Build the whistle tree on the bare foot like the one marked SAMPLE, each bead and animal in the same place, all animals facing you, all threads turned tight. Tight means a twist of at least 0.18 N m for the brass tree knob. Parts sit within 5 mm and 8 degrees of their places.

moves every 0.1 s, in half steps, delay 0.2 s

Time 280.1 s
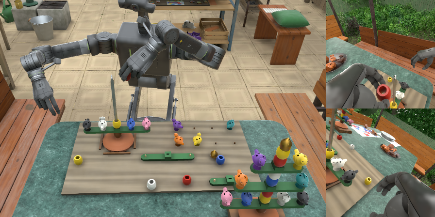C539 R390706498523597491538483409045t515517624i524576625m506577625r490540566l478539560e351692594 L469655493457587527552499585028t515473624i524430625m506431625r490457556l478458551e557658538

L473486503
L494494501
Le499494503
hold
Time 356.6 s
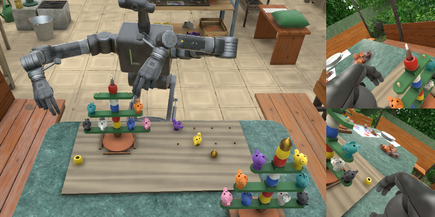C539 R390706498523597491538483409045t515517624i524576625m506577625r490540566l478539560e351692594 L484675494473596495536515592054t514488624i523419625m506419625r490460566l478461559e577655548

L563548498493536488500
L566550499491536489500
L570556499490536488500
L573562499490536488500
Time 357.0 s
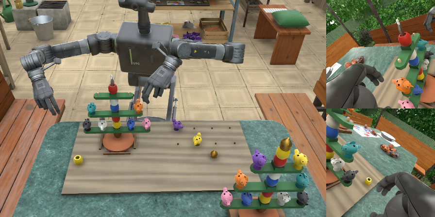C539 R390706498523597491538483409045t515517624i524576625m506577625r490540566l478539560e351692594 L496685493480598494559516579054t514488624i523419625m506419625r490460566l478461559e587663551

L573562499490536488500
L574562501491536489500
L574562501491536486500
L572560502491536486500
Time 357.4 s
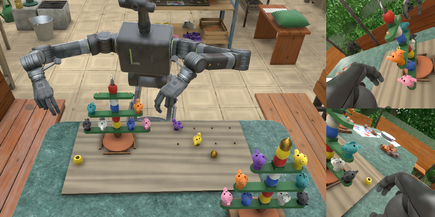C539 R391706498523597491538483409045t515517624i524576625m506577625r490540566l478539560e351692594 L511697492487599491578516560054t514488624i523419625m506419625r490460566l478461559e596674556

L570558503490536488500e522522524
L570558503490536488500
L570558503490536488500
L569558504491536486500
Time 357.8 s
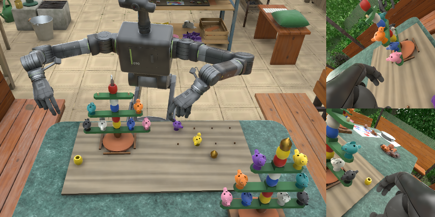C539 R391706498523597491538483409045t515517624i524576625m506577625r490540566l478539560e351692594 L526710492493599488592511537054t514488624i523419625m506419625r490460566l478461559e602681562

L567556505490534488500
L558548506491530489500
L548538505495526492500
L530524502497518495500
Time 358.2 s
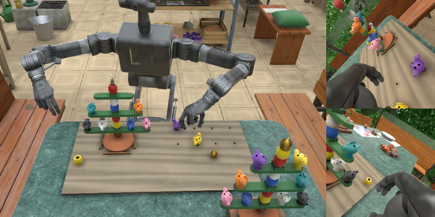C539 R391706498523597491538483409045t515517624i524576625m506577625r490540566l478539560e351692594 L540723493498598482599504512054t514488624i523419625m506419625r490460566l478461559e605686566

L513510501
hold
L499496503
L499496503499500498500
